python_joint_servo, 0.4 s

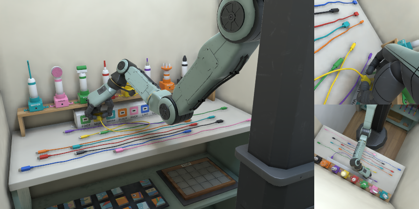R joints -13 35 75 35 -87 -84, 707 263 46, 32 5 -95, -10 99 1, 11, tips 24 35 129, 24 77 130, 8 53 84, -13 48 76. Torso joints 664. Base. Camera -456 454 533, 87 -36 -35, -38 -92 -2
arm.servo_j([-0.221, 0.611, 1.307, 0.616, -1.511, -1.467])
arm.gripper.move(0.011)
arm.move_thumb(0.024, 0.035, 0.129)
arm.move_index(0.024, 0.077, 0.130)
arm.move_middle(0.008, 0.053, 0.084)
arm.move_ring(-0.013, 0.048, 0.076)
torso.move(0.664)
base.move(0.000, 0.000, 0.000)

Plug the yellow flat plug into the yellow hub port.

arm.servo_j([-0.226, 0.617, 1.293, 0.606, -1.525, -1.427])
arm.move_thumb(0.023, 0.035, 0.129)
arm.move_index(0.023, 0.077, 0.130)
arm.move_middle(0.008, 0.053, 0.088)
arm.move_ring(-0.013, 0.049, 0.080)
